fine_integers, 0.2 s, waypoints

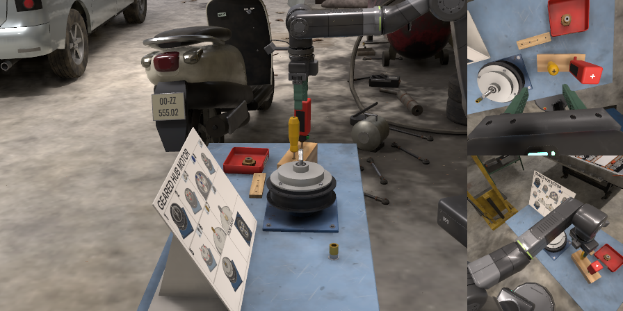R 527 -272 254, 0 0 -100, -53 -85 0, 69. Base. Camera 1153 1338 806, -24 -89 -38, -96 27 -4
52663,-27202,25428,-30159,8714,-1,6949,0,0,0

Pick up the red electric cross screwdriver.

49412,-35454,25550,-29853,9796,56,6949,17,1,2
